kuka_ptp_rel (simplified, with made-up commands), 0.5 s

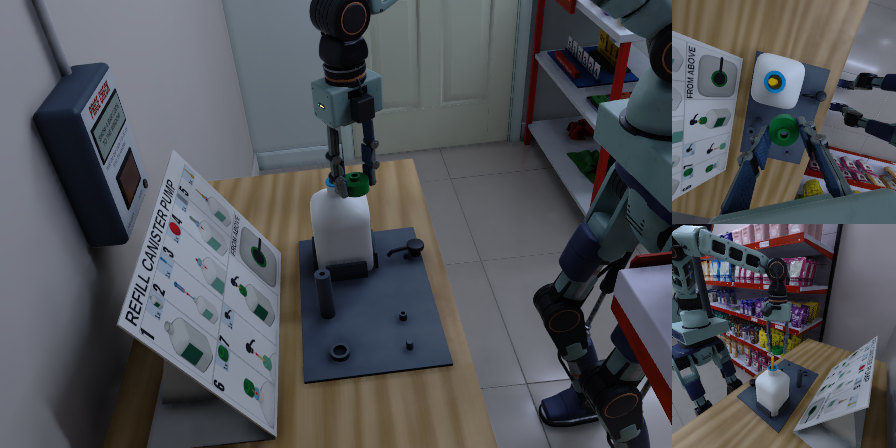R joints 27 48 52 78 -38 72 -87, 607 35 239, 0 0 -100, -91 -41 0, 45. Torso joints 418. Camera 716 903 804, -6 -80 -60, -98 15 -10

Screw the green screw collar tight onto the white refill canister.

PTP_REL {A1 7.96, A2 1.50, A3 9.31, A4 -2.96, A5 -4.94, A6 7.32, A7 -41.12}
GRIP(36.2)
SET_torso({t1 -0.9})
